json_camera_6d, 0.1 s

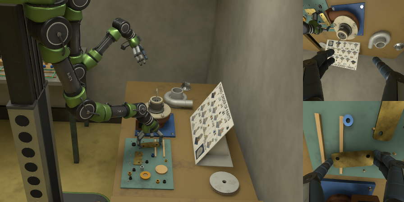R -9 230 1830, -4 85 53, -98 7 -18, 95, tips 0 -58 145, 12 55 146, -12 54 147. L -43 -234 1932, 47 85 23, 18 -36 92, 92, tips 0 56 145, 12 -54 147, -12 -54 147. Base. Camera 1184, 4 -85 -53
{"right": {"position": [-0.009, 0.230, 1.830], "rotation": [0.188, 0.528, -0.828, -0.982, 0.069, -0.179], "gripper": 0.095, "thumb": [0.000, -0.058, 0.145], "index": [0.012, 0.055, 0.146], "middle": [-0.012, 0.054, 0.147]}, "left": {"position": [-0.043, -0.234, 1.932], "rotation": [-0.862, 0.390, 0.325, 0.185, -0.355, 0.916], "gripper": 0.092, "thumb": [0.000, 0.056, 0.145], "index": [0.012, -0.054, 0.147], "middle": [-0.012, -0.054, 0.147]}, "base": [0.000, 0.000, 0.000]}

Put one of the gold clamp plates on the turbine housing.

{"right": {"position": [-0.009, 0.229, 1.829], "rotation": [0.187, 0.528, -0.828, -0.982, 0.068, -0.179], "gripper": 0.080, "thumb": [0.000, -0.045, 0.146], "index": [0.012, 0.045, 0.147], "middle": [-0.012, 0.044, 0.147]}, "left": {"position": [-0.043, -0.234, 1.932], "rotation": [-0.862, 0.390, 0.325, 0.185, -0.356, 0.916], "gripper": 0.093, "thumb": [0.000, 0.056, 0.145], "index": [0.012, -0.054, 0.147], "middle": [-0.012, -0.054, 0.147]}, "base": [0.000, 0.000, 0.000]}
